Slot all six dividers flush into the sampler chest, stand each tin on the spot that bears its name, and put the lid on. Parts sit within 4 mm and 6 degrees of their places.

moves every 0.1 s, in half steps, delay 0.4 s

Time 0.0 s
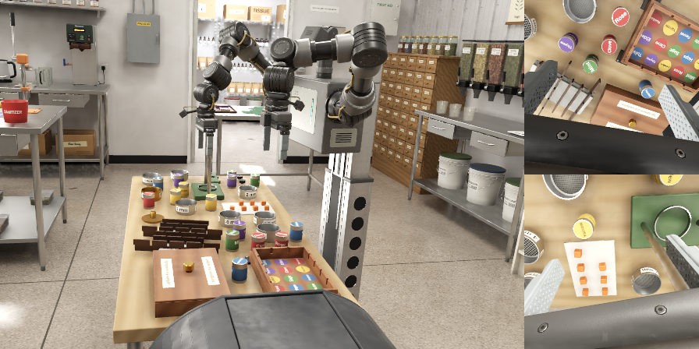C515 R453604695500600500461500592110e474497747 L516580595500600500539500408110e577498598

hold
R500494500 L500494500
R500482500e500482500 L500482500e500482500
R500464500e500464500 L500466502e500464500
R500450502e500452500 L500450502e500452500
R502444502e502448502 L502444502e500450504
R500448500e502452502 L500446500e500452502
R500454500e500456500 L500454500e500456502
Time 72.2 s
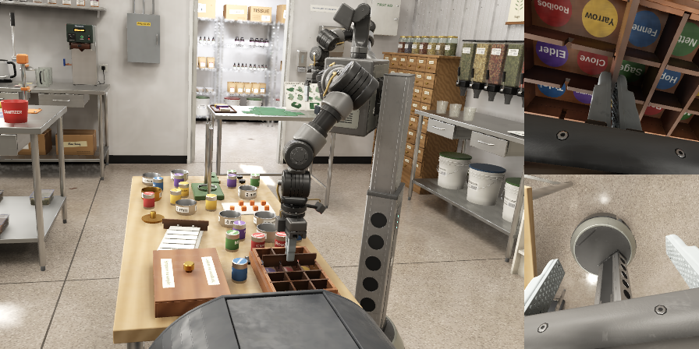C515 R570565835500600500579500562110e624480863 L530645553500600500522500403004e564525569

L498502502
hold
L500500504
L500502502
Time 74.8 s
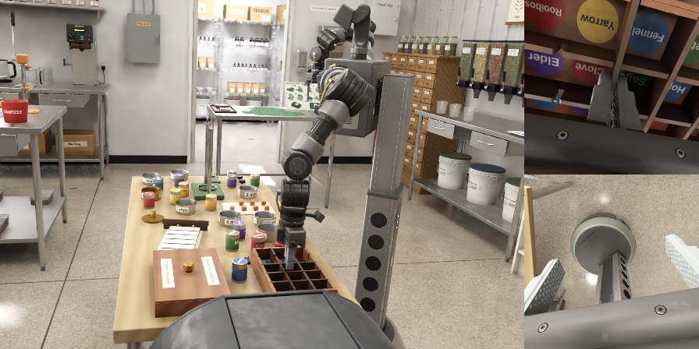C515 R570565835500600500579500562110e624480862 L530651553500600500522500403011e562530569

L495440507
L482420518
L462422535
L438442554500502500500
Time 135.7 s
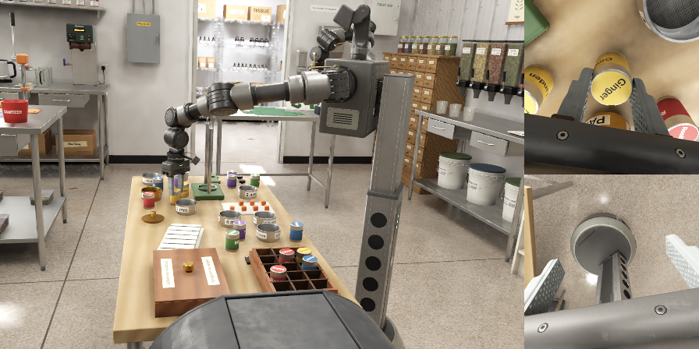C515 R570565835500600500579500562110e625480862 L426647693500600500447500415040e471549662

L526414463e503438429
L544436432e510444400
L556464412e522456388
L561484404
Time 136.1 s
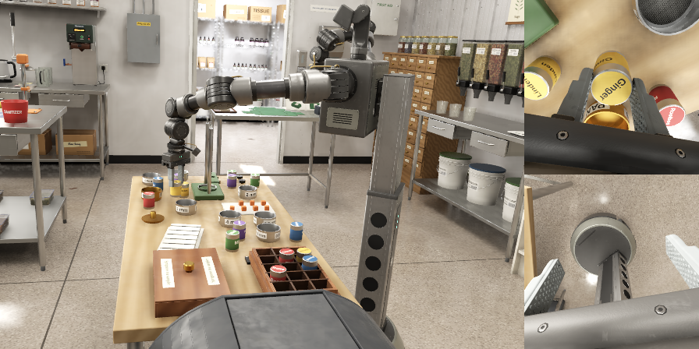C515 R570565836500600500579500562110e624480862 L427633692500600500447500415040e470540656

L564496401
L563500404
L563498404
L563498406
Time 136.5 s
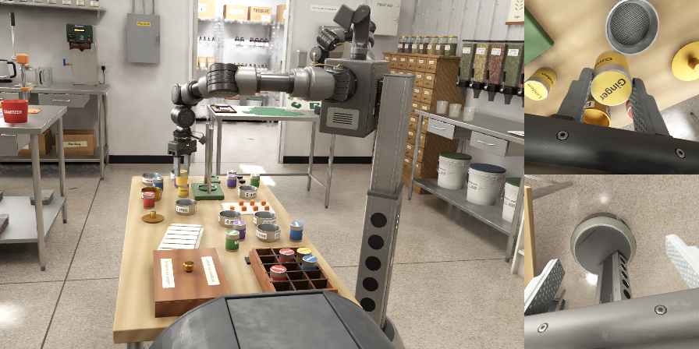C515 R570565836500600500579500562110e625480862 L436624679499600500447500415040e473532640

L565500403
L565502403
L563500404
L561500406
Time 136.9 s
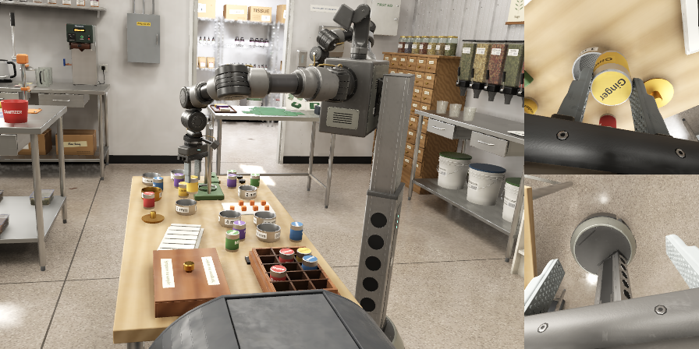C515 R570565836500600500579500562110e624480863 L448623659500600500447500415040e482531617

L561500406
L561500406
L563500406
L563500406
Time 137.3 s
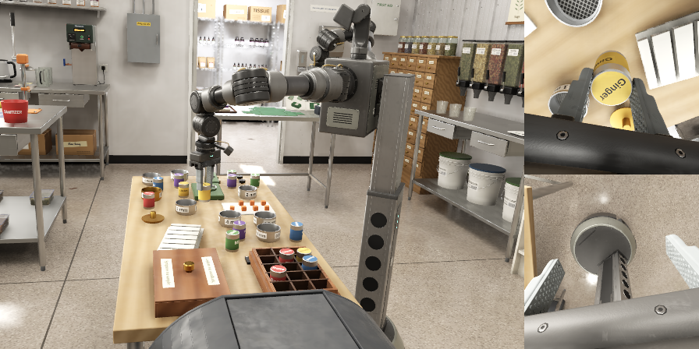C515 R570565835500600500579500562110e624480862 L462624639500600500447500415040e496532598

L563500406
L563500406
L561500406
L563500406e593494468
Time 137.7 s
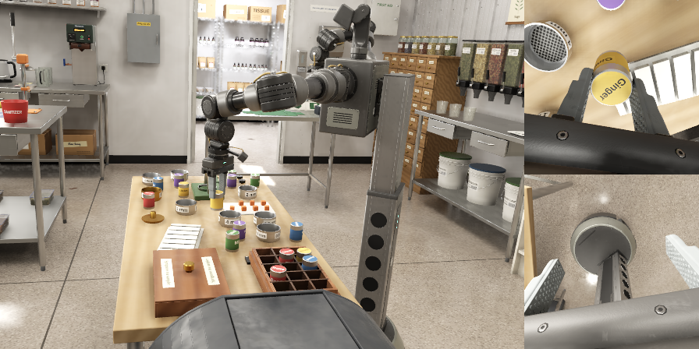C515 R570565835500600500579500562110e624480862 L474624619500600500447500415040e514534583

L563500406e588476475
L561498406e579464484
L561498404
L561498406
